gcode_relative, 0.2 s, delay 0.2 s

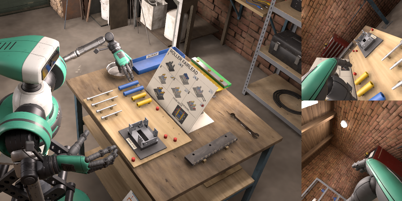R 317 -368 574, 64 76 12, 75 -65 11, 96, tips 15 -12 123, 21 106 124, 4 106 125, -13 107 122, -28 104 102. L 396 491 174, 29 -7 -95, -49 84 -21, 96, tips 15 12 123, 23 -106 124, 6 -106 125, -10 -40 66, -21 -39 60. Base. Camera 380 -1127 1417, 8 75 -66, 100 -3 8

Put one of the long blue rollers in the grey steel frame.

T2 G91 G1 X16.1 Y8.9 Z-9.0 A0.0 B0.0 C0.0 S79.6
T2 M100 (thumb) 0.1 -9.0 0.7
T2 M100 (index) 0.0 10.9 0.3
T2 M100 (middle) 0.0 9.3 0.0
